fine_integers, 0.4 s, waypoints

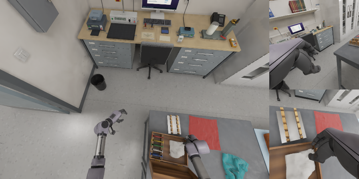R 168 -422 904, -24 33 -91, 55 -73 -40, 30, tips 15 24 124, 22 69 125, 5 69 125, -11 40 66, -27 38 59. L 374 82 979, 8 -47 -88, -86 42 -30, 43, tips 15 -18 124, 23 -76 125, 5 -76 125, -11 -40 66, -27 -37 59. Base. Camera 220 -2 1867, 41 -1 -91, -3 -100 0
16823,-42167,90405,-26011,-8634,1783,2977,1508,2436,12421,2245,6902,12513,500,6922,12530,-1131,4012,6611,-2704,3758,5927,37352,8232,97936,14566,-24963,6845,4298,1473,-1814,12430,2314,-7618,12494,500,-7607,12517,-1129,-3987,6564,-2699,-3731,5908,0,0,0

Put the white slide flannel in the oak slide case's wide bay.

17681,-43347,92227,-26314,-8730,1682,2993,1526,2449,12360,2205,6911,12509,500,6951,12531,-1162,3981,6539,-2667,3783,5919,37373,8225,97941,14560,-24943,6861,4305,1480,-1823,12431,2357,-7620,12493,500,-7613,12513,-1160,-3951,6520,-2726,-3725,5917,6,-8,0
